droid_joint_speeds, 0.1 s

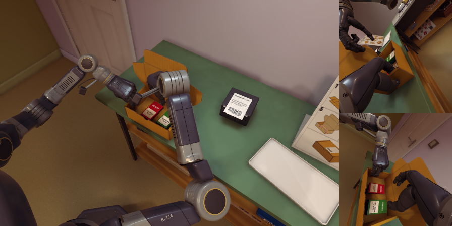R joints 23 84 -56 79 82 -77 -14, 563 -12 991, 14 9 -99, 44 88 14, 56, tips 15 11 124, 24 82 125, 6 82 125, -10 40 66, -22 39 59. L joints 40 59 -52 82 88 -83 -61, 539 124 866, 21 -19 -96, -5 98 -21, 3, tips 13 -38 124, 21 -56 125, 5 -57 126, -10 -43 56, -22 -41 51. Torso joints 441. Base. Camera 174 -384 1598, 46 38 -80, 60 -80 -3

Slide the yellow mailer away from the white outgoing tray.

[0.00, 0.00, 0.00, 0.01, 0.00, 0.00, 0.01, 0.42, 0.000, 0.000, 0.000, 0.000, 0.000, 0.000, 0.000, 0.000, 0.000, 0.000, 0.000, 0.000, 0.000, 0.000, 0.000, -0.13, 0.09, 0.03, -0.24, 0.06, -0.02, -0.15, 1.00, 0.000, 0.000, 0.000, 0.000, 0.000, 0.000, 0.000, 0.000, 0.000, 0.000, 0.000, 0.000, 0.000, 0.000, 0.000, 0.000, 0.000, 0.000, 0.00]
